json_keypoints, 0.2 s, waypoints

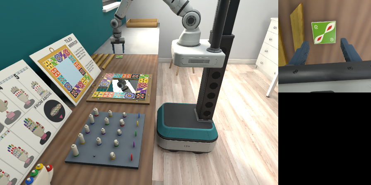R 597 -108 53, 0 1 -100, -99 -16 0, 66. Base. Camera 262 1230 502, 11 -84 -53, -99 -11 -3
{"arm": {"points": [597.4, -108.6, 172.9, 639.2, -100.8, 52.7, 554.5, -114.8, 53.0]}, "base": [0.0, 0.0, 0.000]}

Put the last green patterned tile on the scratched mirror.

{"arm": {"points": [597.4, -115.3, 165.0, 640.0, -109.6, 45.0, 554.9, -121.4, 45.0]}, "base": [-0.1, 0.0, 0.000]}
